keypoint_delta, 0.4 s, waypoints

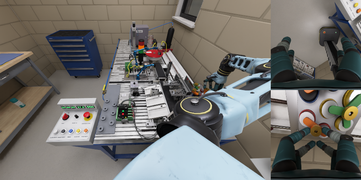R 534 461 459, 0 100 0, -17 0 99, 24, tips 18 -20 131, 19 21 131, -19 9 127, -19 -8 127. L -445 266 -68, 0 100 0, 70 0 72, 112, tips 19 66 131, 19 -66 131, -19 -66 131, -19 66 131. Base. Head -46 46. Camera 570, 0 72 70, 100 0 0

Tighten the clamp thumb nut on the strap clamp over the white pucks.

R491500515536500522463501476t500497500i500502500m500512503r500487503 L500500500
